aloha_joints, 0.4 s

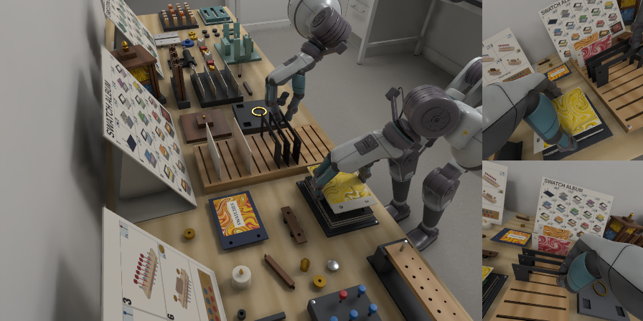R joints 102 40 -79 111 38 -79 99, 790 -58 108, 15 28 -95, 93 -37 3, 0, tips 21 45 153, 24 71 154, 9 54 93. L joints 73 43 -39 104 49 -75 33, 790 196 69, -4 -15 -99, -98 18 1, 97, tips 21 2 153, 30 -116 155, 6 -114 155. Torso joints 410. Base. Camera 1245 590 650, -33 -66 -67, -89 45 -1
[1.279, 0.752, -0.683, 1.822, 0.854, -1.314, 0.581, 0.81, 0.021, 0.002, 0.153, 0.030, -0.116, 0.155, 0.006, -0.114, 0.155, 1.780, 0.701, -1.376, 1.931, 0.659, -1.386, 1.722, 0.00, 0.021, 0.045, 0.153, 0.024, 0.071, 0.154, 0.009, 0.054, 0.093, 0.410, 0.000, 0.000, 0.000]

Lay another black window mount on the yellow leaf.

[1.274, 0.748, -0.686, 1.817, 0.849, -1.306, 0.580, 0.69, 0.022, -0.010, 0.155, 0.030, -0.107, 0.156, 0.006, -0.113, 0.155, 1.780, 0.700, -1.376, 1.931, 0.659, -1.386, 1.722, 0.00, 0.021, 0.045, 0.153, 0.024, 0.071, 0.154, 0.009, 0.054, 0.093, 0.410, 0.000, 0.000, 0.000]
